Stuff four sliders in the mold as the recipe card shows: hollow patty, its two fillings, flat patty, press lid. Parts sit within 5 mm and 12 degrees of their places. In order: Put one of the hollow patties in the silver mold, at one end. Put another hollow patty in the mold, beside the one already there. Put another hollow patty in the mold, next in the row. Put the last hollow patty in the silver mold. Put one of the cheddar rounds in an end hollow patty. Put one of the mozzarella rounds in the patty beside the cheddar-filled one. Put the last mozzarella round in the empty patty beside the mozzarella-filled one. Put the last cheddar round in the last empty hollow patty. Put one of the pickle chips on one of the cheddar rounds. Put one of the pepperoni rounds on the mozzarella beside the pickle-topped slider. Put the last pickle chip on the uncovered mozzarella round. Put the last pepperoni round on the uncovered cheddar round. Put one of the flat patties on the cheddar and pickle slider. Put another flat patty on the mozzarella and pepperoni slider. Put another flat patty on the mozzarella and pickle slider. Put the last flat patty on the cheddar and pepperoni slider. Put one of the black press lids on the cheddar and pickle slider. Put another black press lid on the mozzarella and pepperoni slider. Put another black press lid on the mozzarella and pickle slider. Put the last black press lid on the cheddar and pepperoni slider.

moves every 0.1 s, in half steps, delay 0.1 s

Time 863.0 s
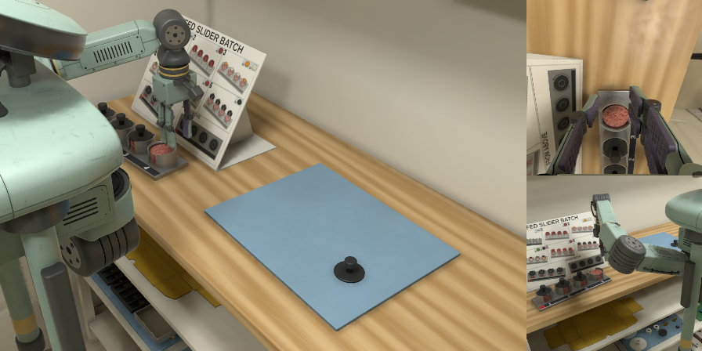C533 R458664541499600501430500429042e376625507

R583502421e549506543
R583502423
R583502423e565496541
R583500421e573500545
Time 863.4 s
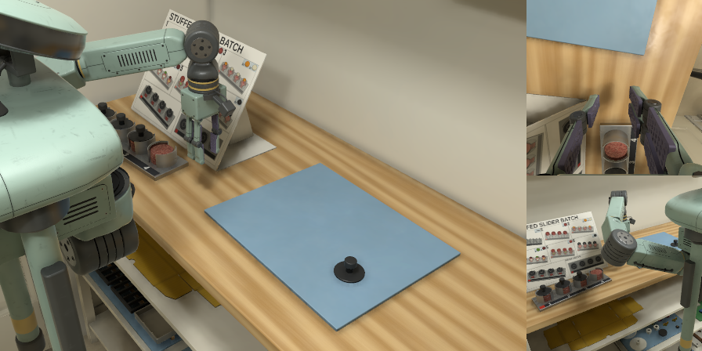C533 R475664525499600501430500429042e386624514

R585502421
R585500421
R585502421e595492533
R583500423e603502532
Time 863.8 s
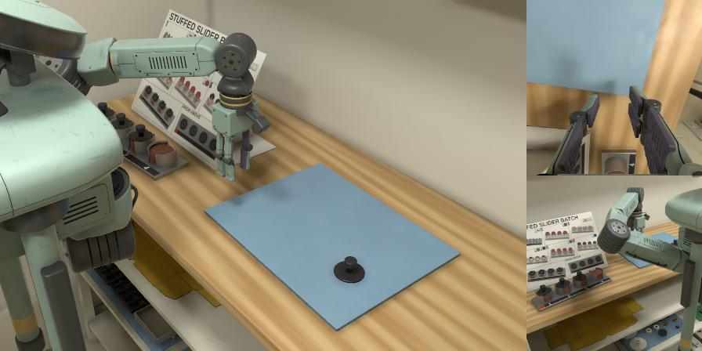C533 R492664508499600501430500429042e403621522

R585502423e613514532
R583500421e610500518
R583502421e616504512
R583500421e618504504
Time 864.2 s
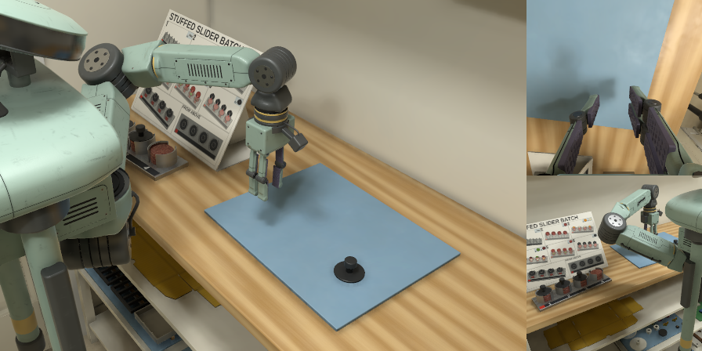C533 R509665492499600500430500429042e425621527

R583502421e614498492
R583502423e614502484
R585500421e618510478
R585502421e614506468
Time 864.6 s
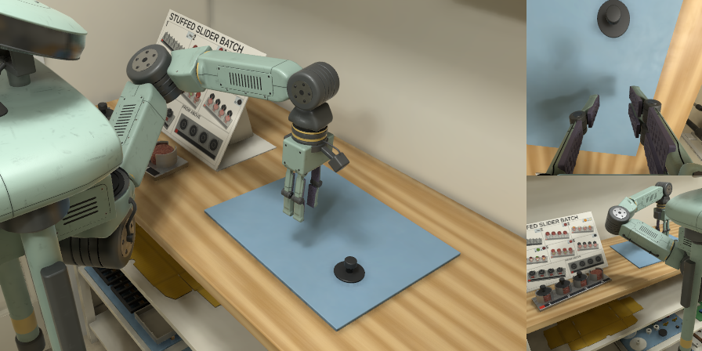C533 R526665476499600500430500429042e450621526

R583506423
R577522427
R567540437e580522469
R541548465e556546491
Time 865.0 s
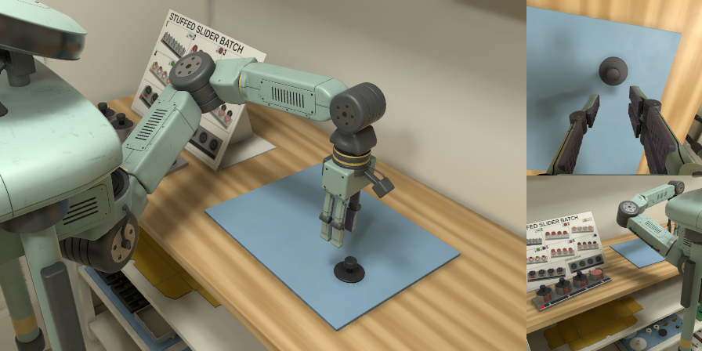C533 R542668460499600500430500429042e472621517

R516540488e524542506
R502524502
hold
hold
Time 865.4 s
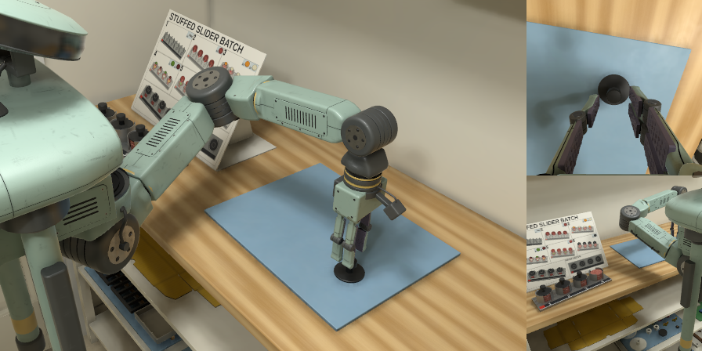C533 R546675457500600500430500429042e480628516

hold
hold
R500514500
R500526500
R500530500
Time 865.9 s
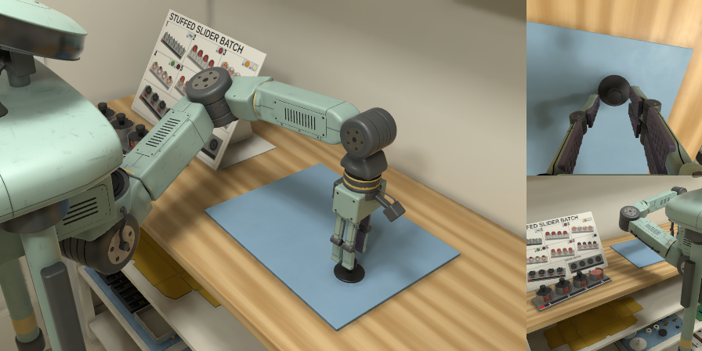C533 R546677457500600500430500429042e480628517

R500524500
R500516500
R500508500
hold
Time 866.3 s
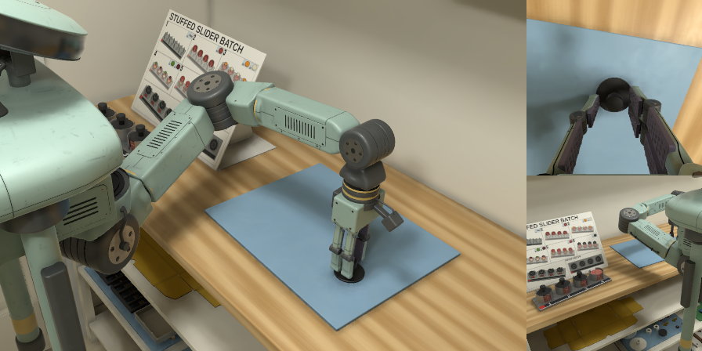C533 R546681457500600500430500429042e480631517

hold
R500500500500500500476
hold
hold
hold
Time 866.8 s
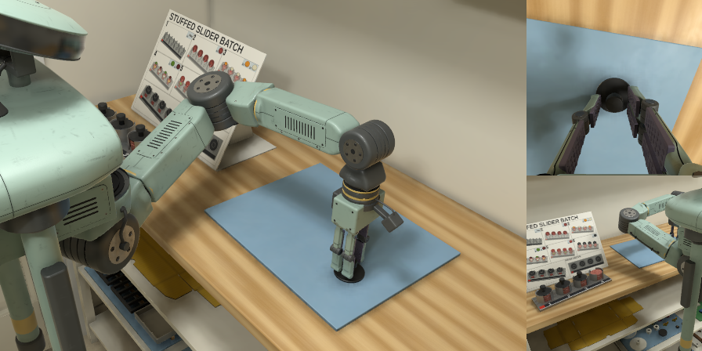C533 R546681457500600500430500429034e480631517

hold
hold
hold
R500500500500500500494
hold
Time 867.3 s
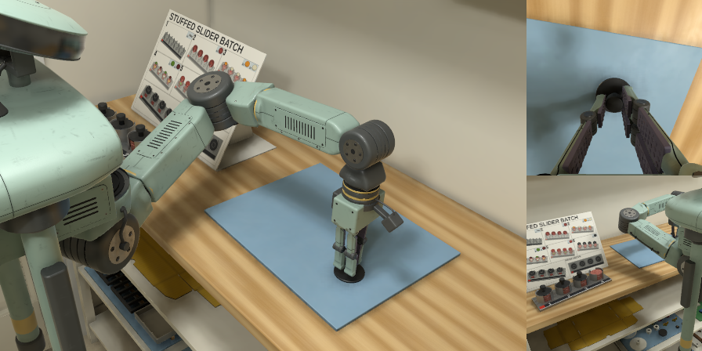C533 R546681457500600500430500429022e480631517

hold
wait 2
R500482500
R498460502
R486432514
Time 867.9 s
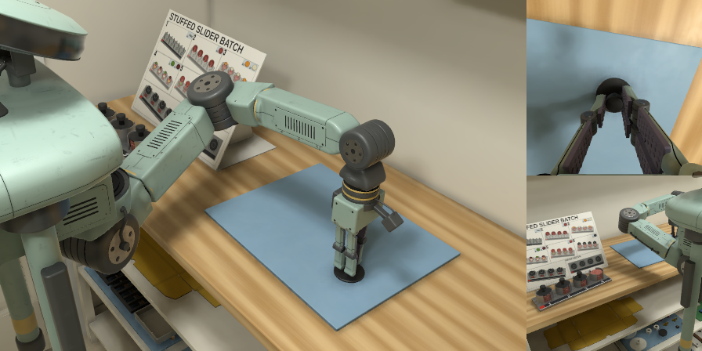C533 R546680457500600500430500429022e480630517

R470418528
R447434551
R427468567
R415492579
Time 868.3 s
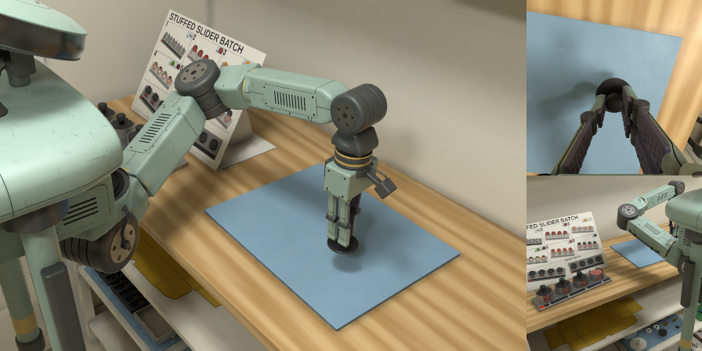C533 R540666462501600500430500429022e472625519

R415500581
R415502579
R415502581
R413500581e380506518
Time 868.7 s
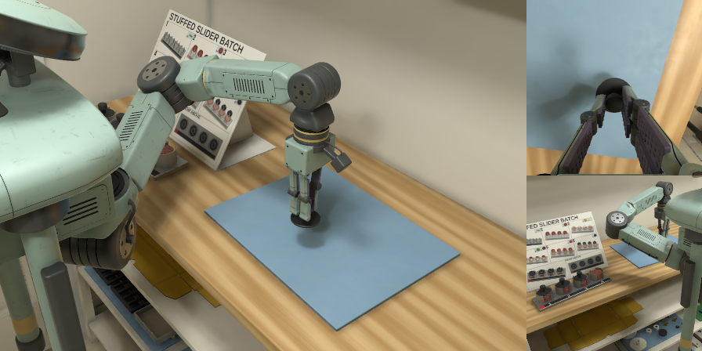C533 R523665479501600500430501429022e452628529

R415500581e378504510
R415500579e376500498
R413502581e376504490
R413502581e376492476
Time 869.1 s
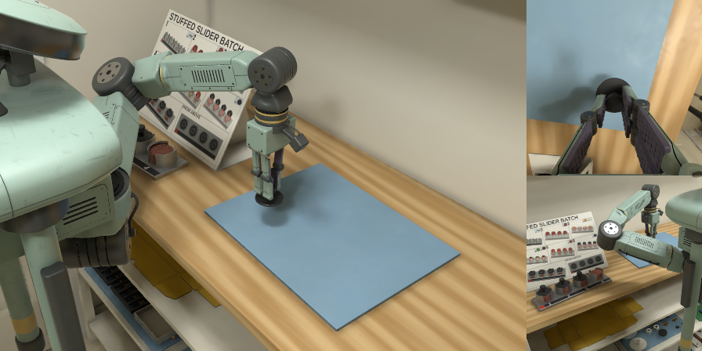C533 R506665495501600500430500429022e427630531

R415500579e386496472
R415500581e389492462
R415500581e399498460
R415500581e409506459
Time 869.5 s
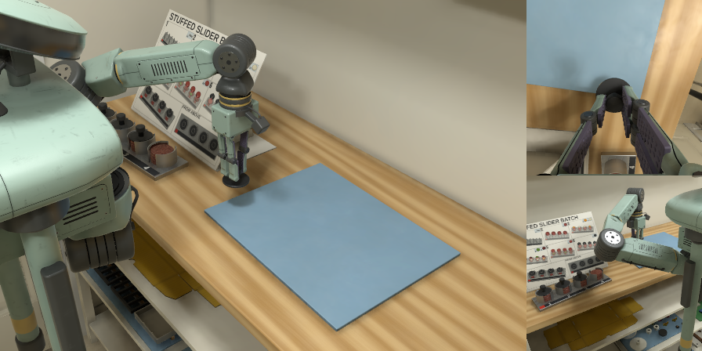C533 R488665512501600500430500429022e403630526

R415500581e417498453
R415500581e427496453
R415498579e435486449
R415500579e443496455
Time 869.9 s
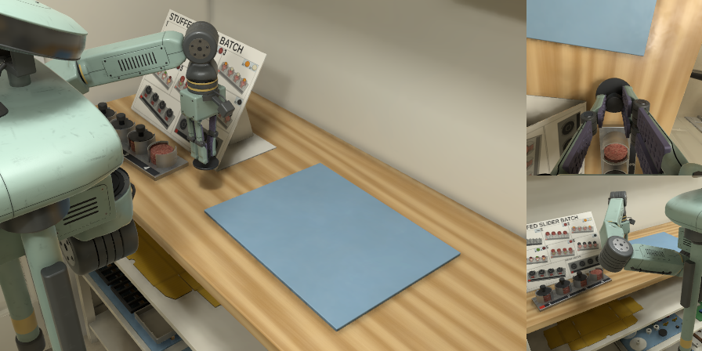C533 R471665529500600500430500429022e385630517

R415502581e455510467
R415506581e462506469
R419510577e467494466
R439514557e478496476
